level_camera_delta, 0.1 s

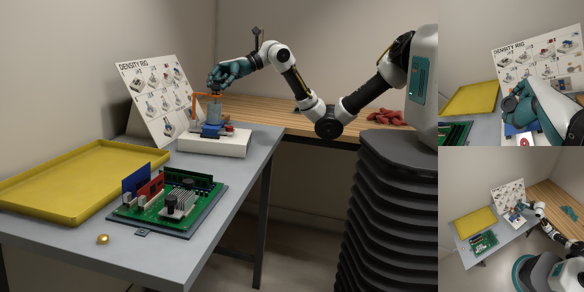R 0 187 1122, -44 58 -68, -84 1 55, 22, tips 14 21 124, 15 71 125, 6 45 63, -10 43 56, -22 42 51. Base. Camera 396, 1 33 94, 100 -4 0

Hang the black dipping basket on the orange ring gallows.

R499509500500500500485t501518496i502484495m500500500r500499500l501499501 B500500500
